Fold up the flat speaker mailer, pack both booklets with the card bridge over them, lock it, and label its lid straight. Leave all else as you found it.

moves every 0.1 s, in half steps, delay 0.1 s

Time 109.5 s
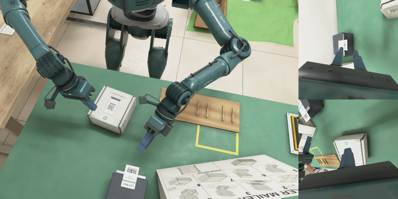C562 R458676334540590484416543533000e393618404 L500679296450560438536580549030e583653381

L499500497
hold
L498504499499500502500
L494516495489500510500
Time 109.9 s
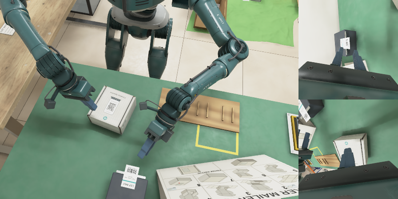C562 R458676334540590484416543533000e393618404 L500680293450559436536581546030e582653381

L488528488478502519500
L485534484472504522500
L484532482472504522500
L481526480482502516500
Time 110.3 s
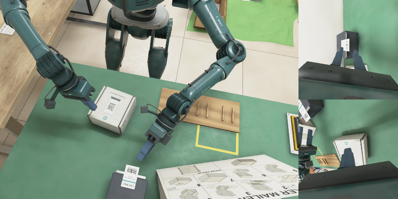C562 R458676334540590484416543533000e393618404 L498685291444544430528590535030e582660383

L477516474
L472508470497500501500
L477502469
L487486481
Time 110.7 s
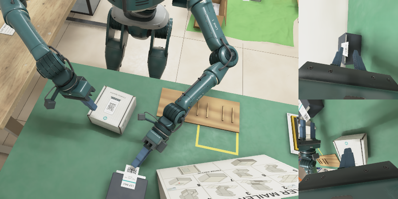C562 R458676334540590484416543533000e393618404 L494689285440534427522594526030e576664382

L495468491500500500479
L500474500
hold
hold
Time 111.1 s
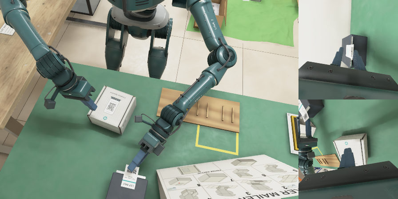C562 R458676334540590484416543533000e393618404 L492684283440534427522594526030e574661380

L500500500
hold
hold
hold
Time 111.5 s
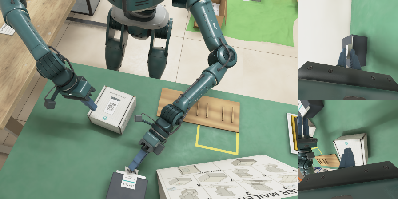C562 R458676334540590484416543533000e393618404 L492684283440534427522594526008e574661380

L500500500500500500495
L500500500500500500492
hold
L502490505
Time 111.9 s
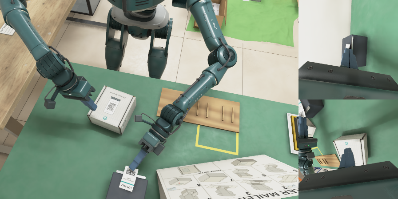C562 R458676334540590484416543533000e393618404 L492684283440534427522594527000e574661380

L502478514
L501454540504500502500
L496438566507504503500
L486452593510504502500
